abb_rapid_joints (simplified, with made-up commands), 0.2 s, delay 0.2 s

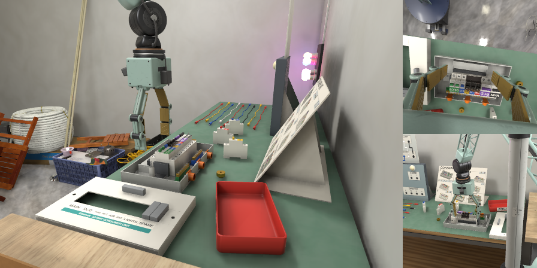R joints -48 46 105 -2 29 49, 543 565 942, 1 -2 -100, -1 100 -2, 140. Torso joints 223. Base. Camera 937 -92 1202, -32 89 -31, 94 34 0
MoveAbsJ [-48.1,46.0,105.1,-1.8,29.5,49.4], v10, fine, tool0;
g_MoveTo 140.4;
Set_torso [222.6];
Set_base [0.0,0.0,0.0];

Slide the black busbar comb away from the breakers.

MoveAbsJ [-47.8,46.4,105.7,-0.5,27.7,47.9], v30, fine, tool0;
Set_base [-0.1,0.2,0.0];
